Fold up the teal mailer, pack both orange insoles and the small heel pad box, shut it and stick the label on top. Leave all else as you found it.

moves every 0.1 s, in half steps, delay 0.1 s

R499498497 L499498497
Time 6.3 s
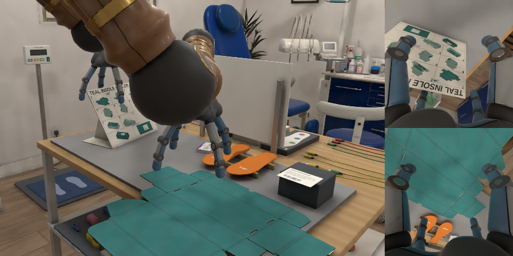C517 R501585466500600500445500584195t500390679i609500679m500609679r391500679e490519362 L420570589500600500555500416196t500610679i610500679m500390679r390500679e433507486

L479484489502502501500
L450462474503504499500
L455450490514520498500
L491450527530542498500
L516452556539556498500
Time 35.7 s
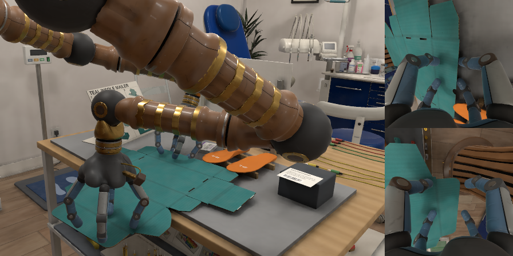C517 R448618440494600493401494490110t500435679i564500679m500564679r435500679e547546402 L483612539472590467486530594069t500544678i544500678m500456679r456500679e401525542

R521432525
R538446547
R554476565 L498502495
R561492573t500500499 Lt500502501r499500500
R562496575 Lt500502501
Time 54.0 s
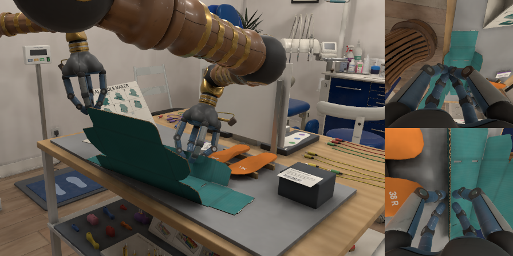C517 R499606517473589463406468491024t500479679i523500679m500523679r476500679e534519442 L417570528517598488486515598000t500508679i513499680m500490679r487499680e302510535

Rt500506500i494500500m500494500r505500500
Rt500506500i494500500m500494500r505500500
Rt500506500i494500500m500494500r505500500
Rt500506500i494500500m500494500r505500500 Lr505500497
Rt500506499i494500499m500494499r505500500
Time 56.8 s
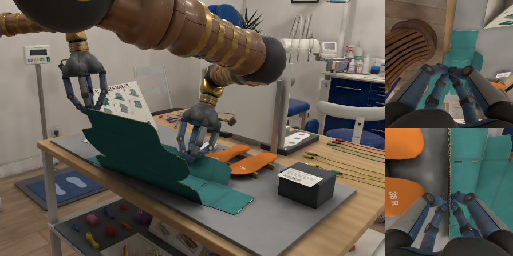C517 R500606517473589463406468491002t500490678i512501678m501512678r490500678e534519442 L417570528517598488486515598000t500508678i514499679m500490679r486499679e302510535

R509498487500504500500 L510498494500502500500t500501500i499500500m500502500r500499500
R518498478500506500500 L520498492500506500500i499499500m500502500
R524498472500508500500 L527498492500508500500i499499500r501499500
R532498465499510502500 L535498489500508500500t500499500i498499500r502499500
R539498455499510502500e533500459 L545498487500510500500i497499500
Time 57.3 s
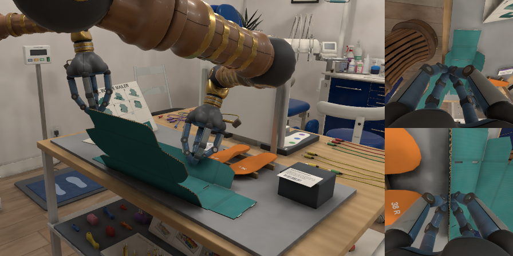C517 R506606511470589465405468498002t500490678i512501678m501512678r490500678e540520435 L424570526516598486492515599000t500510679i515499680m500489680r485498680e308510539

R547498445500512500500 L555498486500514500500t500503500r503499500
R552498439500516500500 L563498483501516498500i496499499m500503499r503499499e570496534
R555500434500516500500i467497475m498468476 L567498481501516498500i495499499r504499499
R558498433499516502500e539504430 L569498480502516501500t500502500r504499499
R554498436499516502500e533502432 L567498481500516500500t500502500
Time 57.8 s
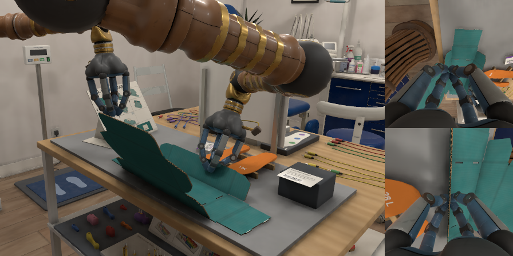C517 R520606494466589470406468512002t500490678i512501678m501512678r490500678e553521416 L442570522513598484507515599004t500513678i513499681m500489681r486498681e328509548

R548498442500514500500e528502438 L563498483501514498500t500498498i494499495m500507495r505499496
R539498451500512500500e521504448 L553498485501512498500t500488492i480499485m500521485r519499486
R532498460500510500500e515500463 L541498486501510498500t500479487i469499475m500532475r530499476
R524500467499508502500 L532498490501508498500t500480487i468498475m500532475r530498476
R517498475497506501500 L525498491500506500500t500488493i477498484m500523484r521498485
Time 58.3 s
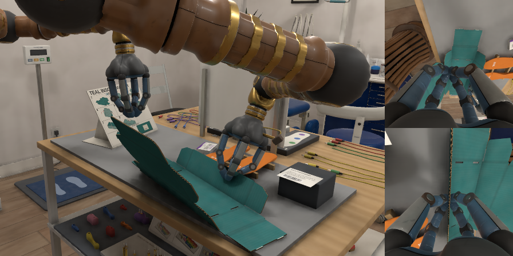C517 R529606483462589474408467522002t500490678i512501678m501512678r489500678e559521400 L455570519512598483517515597000t500508675i511500678m500492678r489500677e343509552

R511498483498504499500 L517498493500504500500t500495497i486499491m499514491r512499492
R505498491 Lt500501500i496500497m499505497r503499498
Ri467496476m499468477r533501474 Lt500503501i499500498m498501498r500499499
Lr501500499
Li498500498
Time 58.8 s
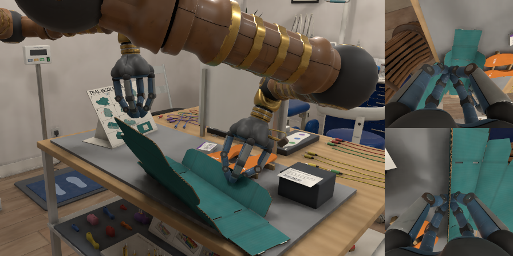C517 R530606482462589474408468523002t500490678i512501678m501511678r490500678e560521398 L456570518512598483519515597002t500512677i513500678m499491677r486500678e346509552

L499500497
hold
R498500499 L501500498t500497498i493499496m499507496r506499496
Lt500488493i480499487m499519487r519499487
Lt500484490i474499482m499525482r525499482
Lt500491495i484500490m499515490r515499490
Lt500498499i493500497m499506497r505499497
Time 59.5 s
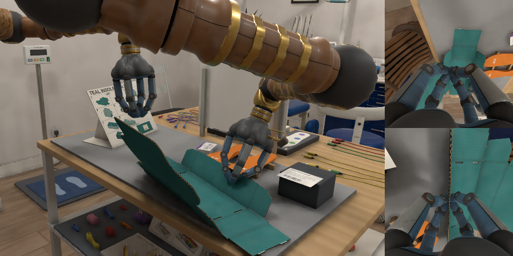C517 R530606482462589474408468523002t500490678i512501678m501511678r490500678e560521398 L456570518512598483519515597000t500510676i512500677m499492676r486501677e347509552

Lt500503501i500501500m500499500r499500500
Lr499500500
Ri467495475
Li498500499
hold
Rt501522485i470497478m499471480r531501476 L498500499t500498499i495500497m500504498r505499498
Rt500510494i486498492m499486492r515500491 L494510503497500496500t500489494i482500488m500517489r518499489
Rt500499500i500499500m500500501r499500500 L485524508492502494500t500482489i472499480m500527481r527499481
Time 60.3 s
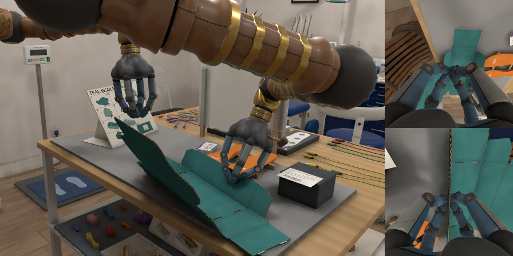C517 R530606482462589474408468523003t500489679i512501678m501512678r489499678e560521398 L456572519513597481519516597000t500510675i512501676m499493675r487501676e345510552

R500494500t500499500i501500500m500501500 L479534509489502492500t500489494i481500488m500518489r518499489
R502490501t500499499i501500499m500501499r499500499 L478536511487502491500t500496498i491500495m500508495r508499495
R502492501t500499499i501500499m499502499r499501499 L481536510489502492500t500503502i500500501m501499501r499500501
Rt500497499i503499499m499503499r497501499 L482534509489502492500t500503501r499500501e467536481
R507480504t500489500i510499500m499511500r491501500 L484534505489502492500i500501499m501499500e470534480
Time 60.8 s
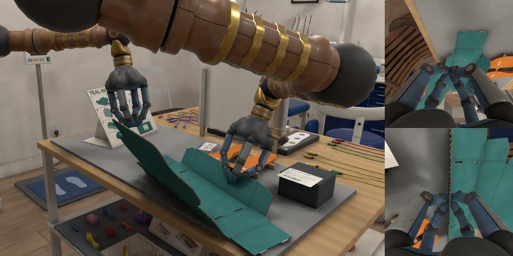C517 R531605482462589474408468523011t500485678i516501678m501516678r486499678e560520398 L451582522520593469523526594002t500512677i514501678m499491677r485501678e334521547

R518456509t500483500i518498500m499517500r483501501 L486536506489502492500e473538479
R506450505505500494500t500487501i514499501m499513501r486500501 L486536506489502492500t500494496i490500493m501509494r509499494
R479460496510502485500i508500501 L485536503489502492500t500485491i477500485m501521485r522499485
R455476483514502478500i501500501 L488536498490500493500t500480487i469500477m501529477r530499477
R437490474518502474500e514478464 L493538492492500494500t500487492i478500485m501520486r520499486
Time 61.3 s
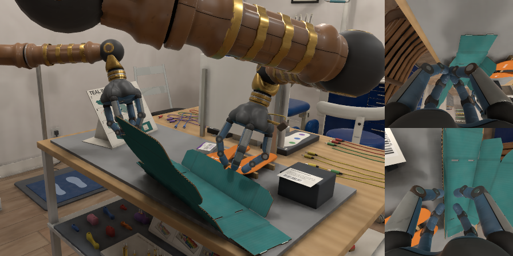C517 R528596483472594480405476522040t500470679i530500679m500529679r471500679e563514394 L448591523526588460526534590000t500509675i511501676m500493675r488501675e326532540

R428500469520502470500 L498540490494500495500t500494496i487500492m500511493r511500493
R430502470520504470500 L498540490493500496500t500500499i496500498m500502499r503500499
R443526475518502478500 L499540488493500496500t500503501i501501501m500497501r498500501
R462556482511502488500 L502538488494500495500t500503501m499498501r499500501
R478572491505502494500e490538506 L503538486494500495500e499526484
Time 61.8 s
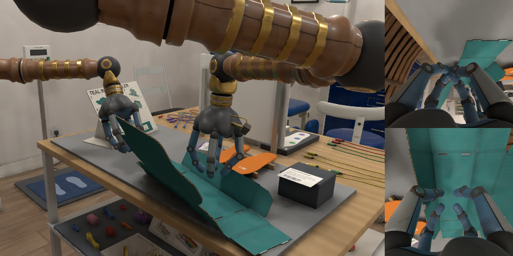C517 R512604477495600497403496522040t500470679i529500679m500530679r470500679e564514388 L448603519530583453529539587003t500513676i514502677m499491676r485502677e324542534

R491572495e489536508 L501538485493500496500
R499560497e491532504 L501538485493500496500t500494497i490500494m500508495r510500495
R501548498 L504538484494498495500t500485491i477500484m500521485r522500485
R499530497 L502524488496498495500t500479486i470500476m499529477r530499477
R497524496499498502500 L501510494498500499500t500487491i479500485m499519486r520499485
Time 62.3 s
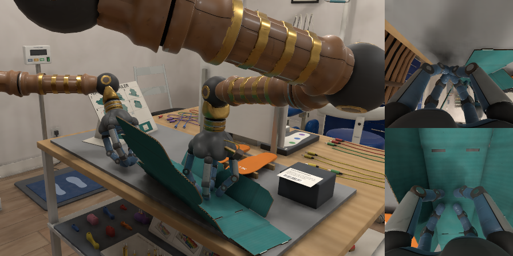C517 R512615477497600498403498522037t500472677i529500679m500530679r471501678e562520389 L449612516533579448530543585000t500510675i511501675m499494674r488502675e324549530

Rt500497502 Lt500494496i488500493m500510493r511500493
Rt500497502i501500500r498499502 Lt500501500i496500499m500501499r503500499
Rt500496502m501500500 L501498498t500504502i501500502m500496502r498500502
Lt500503501i501499501m501497502
Rt500496503
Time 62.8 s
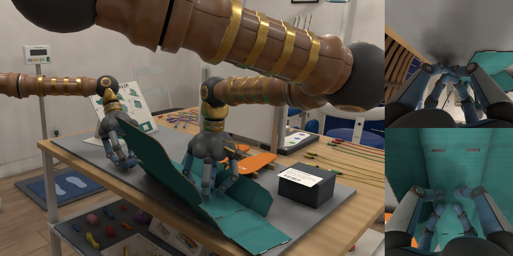C517 R512615477498600498402498522037t500472677i530500678m500529678r472500677e562520389 L449612516533579448530543585004t500514676i513501678m499490676r486502677e324549530

R498522495t500497501i498500499m500499499r499499501 L500496500t500499500i497499499m501501500r502500499
Rt500502499i493500497m500493497r504500498 Lt500489494i484500489m500515490r517499489
Rt500505498i488500495m500488495r510500496 Lt500480488i472500479m501526480r530499480
Rt500509497i485500493m500485493r515499494 L501498498t500482489i475500480m501524481r527499481
Rt500510496i483500491m500484491r516499492 Lt500490494i484500489m500515490r518499489
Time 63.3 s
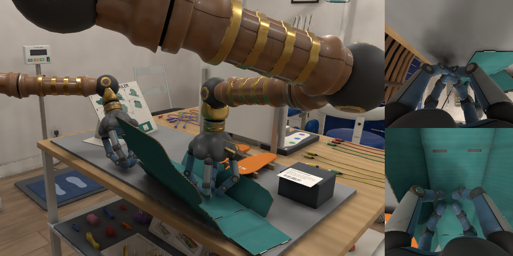C517 R514616477498600498402499522018t500479674i517500673m500517673r482500673e562520389 L449612516533579448530543585000t500510675i511501675m500492674r489501675e324549530

Rt500507498i490500495m500491495r509500495 Lt500497498i492500496m500506496r508499496
Rt500488507i515500507m500516507r485500507 Lt500503501i501501501m499497502r499499501
Rt500481510i519501509m500518509 Lt500503501i501501501m500497502r499499501
Rt500478512
Rt500478510i512501505m500511505r487501506
